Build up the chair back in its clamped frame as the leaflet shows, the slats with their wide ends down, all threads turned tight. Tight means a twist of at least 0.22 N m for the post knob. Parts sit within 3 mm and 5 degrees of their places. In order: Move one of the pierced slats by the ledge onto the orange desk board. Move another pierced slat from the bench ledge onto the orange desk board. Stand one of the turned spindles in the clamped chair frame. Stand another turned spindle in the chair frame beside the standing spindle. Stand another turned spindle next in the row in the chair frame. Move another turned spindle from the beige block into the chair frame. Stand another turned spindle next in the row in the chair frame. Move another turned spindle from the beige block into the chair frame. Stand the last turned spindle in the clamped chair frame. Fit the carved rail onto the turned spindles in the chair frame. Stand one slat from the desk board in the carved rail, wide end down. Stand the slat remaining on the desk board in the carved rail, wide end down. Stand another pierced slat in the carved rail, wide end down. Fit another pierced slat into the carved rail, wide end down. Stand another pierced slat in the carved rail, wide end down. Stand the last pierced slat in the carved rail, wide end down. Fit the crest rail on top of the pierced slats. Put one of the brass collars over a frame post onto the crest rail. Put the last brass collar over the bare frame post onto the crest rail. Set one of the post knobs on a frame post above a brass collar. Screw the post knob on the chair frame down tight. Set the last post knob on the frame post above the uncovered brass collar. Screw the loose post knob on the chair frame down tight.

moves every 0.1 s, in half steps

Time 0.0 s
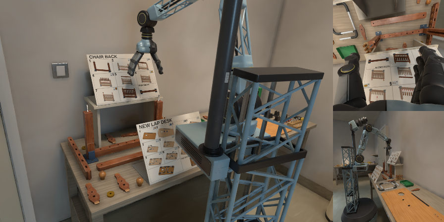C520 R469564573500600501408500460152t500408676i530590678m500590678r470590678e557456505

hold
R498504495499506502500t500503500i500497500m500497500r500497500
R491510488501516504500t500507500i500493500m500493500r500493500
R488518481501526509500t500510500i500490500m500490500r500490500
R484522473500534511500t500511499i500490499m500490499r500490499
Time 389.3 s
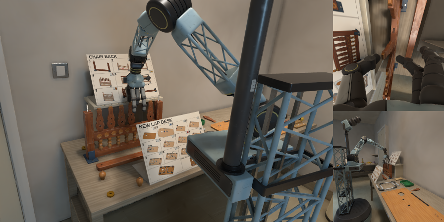C520 R452606560489598515556519419042t500465676i530591678m500531678r470591678e498488453

R496540501
R496534499500498500500
R500518500
R500506500500500500500
R500500500
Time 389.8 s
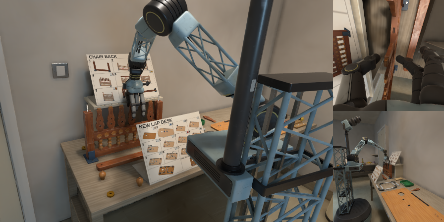C520 R451614560489598515556518419042t500465676i530591678m500531678r470591678e495491455

hold
Rt500502500m500498500
Rt500514500m500489499
Rm500485496
Rm500485495
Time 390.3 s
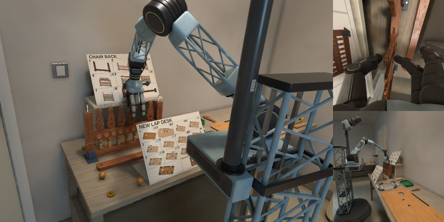C520 R451614560489598515556518419026t500474676i530591678m500523677r470591678e495491455

Rm500485495
Rm500486494
Rm500486494
Rt500502499m500486493
Rt500504499m500487493
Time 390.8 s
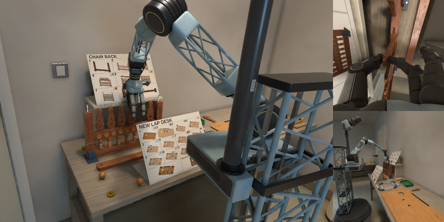C520 R451614560489598515556518419007t500477677i530591678m500507671r470591678e495491455

Rt500507497m500487492
Rt500510496m500487492
Rt500513495
Rt500516494
hold
R502488501
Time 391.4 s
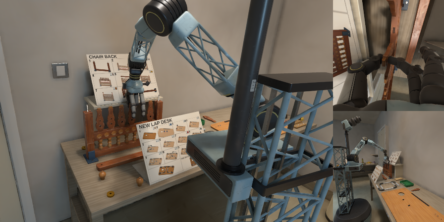C520 R451614560489598515556518419005t500477676i530591678m500506670r470591678e495491455

R502474501
R514470509
R534478523
R546488532
R546496532
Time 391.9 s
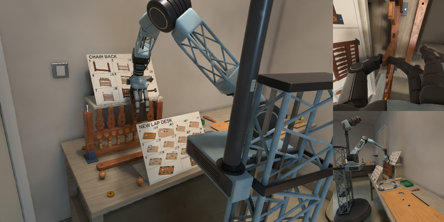C520 R457608564489598515556518419005t500478676i530591678m500506670r470591678e499488457

R539500527
R532504522
R522502516
hold
hold
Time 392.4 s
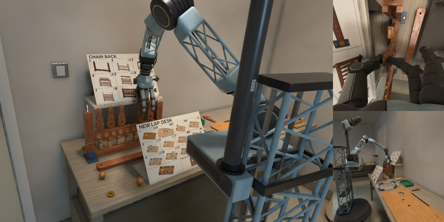C520 R464608569489598515556518419005t500478676i530591678m500506670r470591678e501486461

hold
hold
R502500501502500501500
R503502499504500501500
R503506499
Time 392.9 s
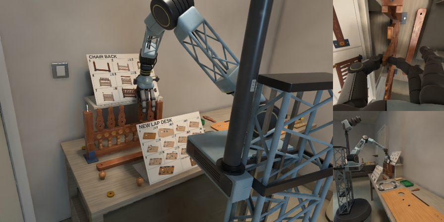C520 R464609569489598516556520420005t500478676i530591678m500506670r470591678e501486461

R501508498
R500508500
R500508500
R500508500e494506498
R500508500e494506498
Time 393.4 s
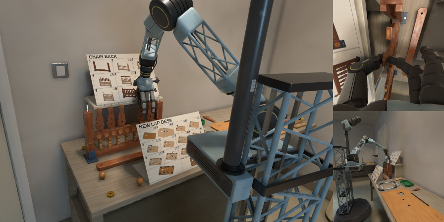C520 R464611569489598517556520420005t500478676i530591678m500506670r470591678e500487461

R500508500e497502501
R502508501e499502502
R502508501e497502501
R500510500e497502501
R500510500e497502503
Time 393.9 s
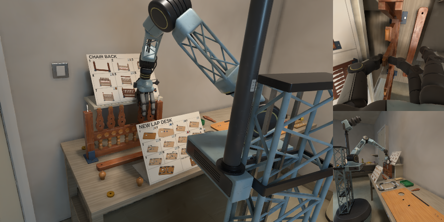C520 R464614569489598517556520420005t500478676i530591678m500506670r470591678e499488462

R500512500e497504501
R500500500t500502500
R500498500500500500500t500504500
Rt500506499
Rt500510498
Rt500514495
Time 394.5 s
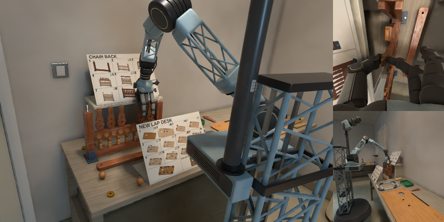C520 R464614569489598517556520420006t500475678i530591678m500504669r470591678e499488462

Rt500518493
R503500499
R503500497
R504500495
R504500495t500504498
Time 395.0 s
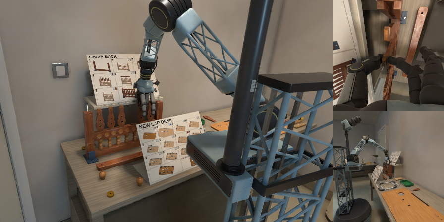C520 R464614568489598517556520420005t500477677i530591678m500506669r470591678e499488461

R504500495t500506498
R503500497t500508497
Rt500512496
Rt500516494
Rt500519493
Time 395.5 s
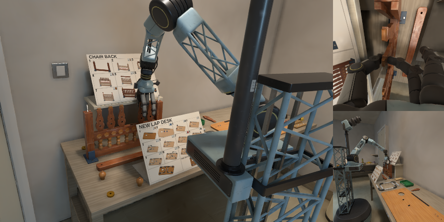C520 R465614568489598517556520420005t500476677i530591678m500505669r470591678e500487461

Rt500503499m500491495
Rt500500501m500496498
Rt500499500m500499500
Rt500499500m500501500
hold
Rt500499500m500501500
R500498500t500498500m500503500
